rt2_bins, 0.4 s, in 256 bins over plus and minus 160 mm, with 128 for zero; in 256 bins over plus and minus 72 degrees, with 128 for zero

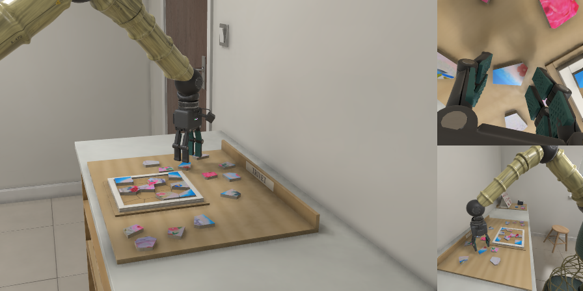R 807 93 859, -1 0 -100, -78 -62 1, 61. Camera 365 -1326 1342, 34 89 -29, 94 -35 2

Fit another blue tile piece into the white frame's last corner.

0 129 128 125 128 128 128 117
